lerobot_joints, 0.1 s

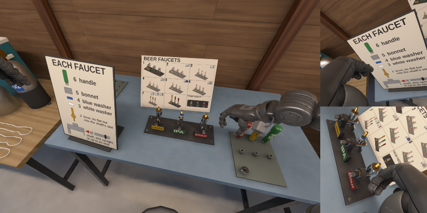R joints 44 96 -54 132 74 -45 20, 339 -334 172, -1 -2 -100, 92 40 -2, 38, tips 15 20 125, 24 73 125, 6 74 125, -10 40 66, -21 39 59. L joints 88 61 -36 127 86 -115 57, 340 269 424, 0 0 -100, -100 0 0, 96, tips 15 12 123, 21 -106 124, 4 -106 125, -13 -107 122, -28 -104 102. Torso joints 385. Base. Head -9 45. Camera 70 -14 619, 69 -11 -71, -16 -99 0
{"right_j1.pos": 43.5, "right_j2.pos": 96.3, "right_j3.pos": -54.4, "right_j4.pos": 132.0, "right_j5.pos": 73.7, "right_j6.pos": -44.8, "right_j7.pos": 20.0, "right_grip.pos": 40, "right_thumb_x.pos": 14.9, "right_thumb_y.pos": 20.1, "right_thumb_z.pos": 124.8, "right_index_x.pos": 23.9, "right_index_y.pos": 73.5, "right_index_z.pos": 125.4, "right_middle_x.pos": 6.2, "right_middle_y.pos": 73.6, "right_middle_z.pos": 125.3, "right_ring_x.pos": -9.9, "right_ring_y.pos": 40.2, "right_ring_z.pos": 65.8, "right_little_x.pos": -21.4, "right_little_y.pos": 39.0, "right_little_z.pos": 59.4, "left_j1.pos": 88.0, "left_j2.pos": 61.1, "left_j3.pos": -36.2, "left_j4.pos": 127.4, "left_j5.pos": 86.3, "left_j6.pos": -115.0, "left_j7.pos": 57.1, "left_grip.pos": 100, "left_thumb_x.pos": 15.1, "left_thumb_y.pos": 12.0, "left_thumb_z.pos": 123.1, "left_index_x.pos": 21.1, "left_index_y.pos": -105.7, "left_index_z.pos": 124.2, "left_middle_x.pos": 4.0, "left_middle_y.pos": -106.2, "left_middle_z.pos": 125.3, "left_ring_x.pos": -12.5, "left_ring_y.pos": -106.9, "left_ring_z.pos": 121.5, "left_little_x.pos": -28.1, "left_little_y.pos": -104.4, "left_little_z.pos": 102.2, "t1.pos": 385.1, "forward.pos": 0.0, "left.pos": 0.0, "turn_left.pos": 0.0, "pan.pos": -9.4, "tilt.pos": 45.5}

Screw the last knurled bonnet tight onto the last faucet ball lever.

{"right_j1.pos": 41.7, "right_j2.pos": 101.5, "right_j3.pos": -57.3, "right_j4.pos": 130.4, "right_j5.pos": 88.3, "right_j6.pos": -36.8, "right_j7.pos": -2.9, "right_grip.pos": 40, "right_thumb_x.pos": 15.0, "right_thumb_y.pos": 19.9, "right_thumb_z.pos": 124.8, "right_index_x.pos": 23.8, "right_index_y.pos": 72.9, "right_index_z.pos": 125.4, "right_middle_x.pos": 6.1, "right_middle_y.pos": 73.0, "right_middle_z.pos": 125.2, "right_ring_x.pos": -9.9, "right_ring_y.pos": 40.3, "right_ring_z.pos": 65.9, "right_little_x.pos": -21.3, "right_little_y.pos": 39.2, "right_little_z.pos": 59.2, "left_j1.pos": 88.0, "left_j2.pos": 61.0, "left_j3.pos": -36.2, "left_j4.pos": 127.4, "left_j5.pos": 86.3, "left_j6.pos": -115.0, "left_j7.pos": 57.1, "left_grip.pos": 100, "left_thumb_x.pos": 15.1, "left_thumb_y.pos": 12.0, "left_thumb_z.pos": 123.1, "left_index_x.pos": 21.1, "left_index_y.pos": -105.7, "left_index_z.pos": 124.2, "left_middle_x.pos": 4.0, "left_middle_y.pos": -106.2, "left_middle_z.pos": 125.3, "left_ring_x.pos": -12.5, "left_ring_y.pos": -106.9, "left_ring_z.pos": 121.5, "left_little_x.pos": -28.1, "left_little_y.pos": -104.4, "left_little_z.pos": 102.2, "t1.pos": 385.1, "forward.pos": 0.0, "left.pos": 0.0, "turn_left.pos": 0.0, "pan.pos": -9.4, "tilt.pos": 45.5}
